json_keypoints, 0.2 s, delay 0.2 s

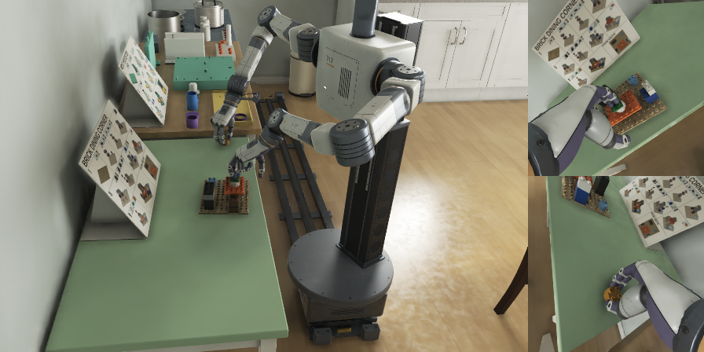R 333 -399 20, 0 0 -100, 93 37 0, 24, tips 16 27 124, 23 66 125, 6 66 125, -10 43 56, -22 42 51. L 453 -33 93, 1 0 -100, -85 53 -1, 68, tips 15 -5 125, 23 -88 125, 6 -88 125, -10 -40 66, -22 -39 59. Base. Camera 1144 1085 918, -47 -70 -53, -84 55 3
{"right": {"points": [333.2, -398.6, 139.8, 312.9, -407.0, 19.8, 353.7, -390.6, 19.8], "thumb": [16.5, 26.9, 124.4], "index": [23.3, 65.8, 125.4], "middle": [6.1, 65.9, 124.7], "ring": [-10.4, 43.1, 55.7], "little": [-21.9, 41.7, 50.6]}, "left": {"points": [451.8, -32.0, 213.0, 415.7, -9.4, 92.6, 490.0, -55.8, 93.5], "thumb": [15.3, -5.4, 124.6], "index": [23.5, -87.8, 125.4], "middle": [6.3, -88.1, 125.0], "ring": [-9.9, -39.9, 65.8], "little": [-21.6, -39.0, 59.4]}, "base": [0.0, 0.0, 0.000]}

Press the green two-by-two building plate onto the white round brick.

{"right": {"points": [333.3, -398.7, 139.7, 320.0, -404.3, 19.7, 346.7, -393.5, 19.7], "thumb": [18.9, 51.0, 116.3], "index": [21.9, 53.6, 121.3], "middle": [5.7, 54.2, 119.9], "ring": [-10.2, 42.6, 56.0], "little": [-21.4, 41.2, 51.4]}, "left": {"points": [449.1, -29.5, 193.8, 412.0, -6.2, 73.7, 486.8, -52.9, 73.9], "thumb": [15.4, -5.1, 124.6], "index": [23.7, -88.7, 125.3], "middle": [6.3, -88.1, 125.2], "ring": [-10.0, -39.9, 66.3], "little": [-21.0, -39.0, 59.4]}, "base": [-0.1, 0.0, 0.000]}
